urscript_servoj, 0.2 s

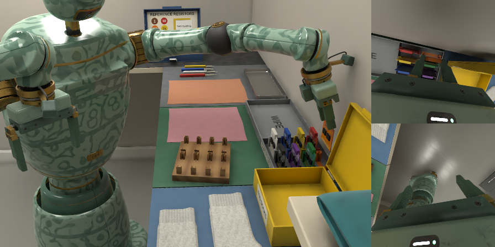R joints 143 61 -100 126 -105 121 -156, 417 -257 185, 0 0 -100, -2 -100 0, 110. L joints 121 17 -103 31 120 -104 89, 760 319 152, 24 24 -94, 70 -72 -1, 39. Torso joints 168. Base. Camera 1088 -557 595, -61 65 -46, 74 68 -2
servoj([2.4944, 1.0733, -1.7433, 2.1916, -1.8317, 2.1067, -2.7214]) # right
rq_move(0) # right
servoj([2.1049, 0.2990, -1.7969, 0.5378, 2.0967, -1.8140, 1.5577]) # left
rq_move(165) # left
set_torso([0.168])
set_base([0.000, 0.000, 0.0000])

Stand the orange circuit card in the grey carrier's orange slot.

servoj([2.0647, 0.3182, -1.8009, 0.5843, 2.0510, -1.7502, 1.5671]) # left
rq_move(183) # left
set_base([0.000, 0.000, -0.0005])
